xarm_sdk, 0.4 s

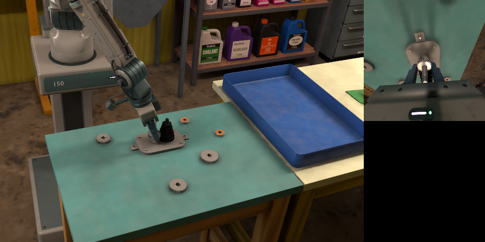R 472 174 853, 1 32 -95, -100 3 0, 35. Base. Camera 1511 -169 1676, -75 31 -58, 34 94 7
arm.set_servo_cartesian([471.8, 174.3, 852.9, 180.0, 18.4, -91.5])
arm.set_gripper_position(274)
base.move(0.0, 0.0, 0.0)

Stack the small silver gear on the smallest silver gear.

arm.set_servo_cartesian([471.9, 174.3, 844.7, 180.1, 18.4, -91.5])
arm.set_gripper_position(197)
base.move(-0.2, 0.0, 0.0)
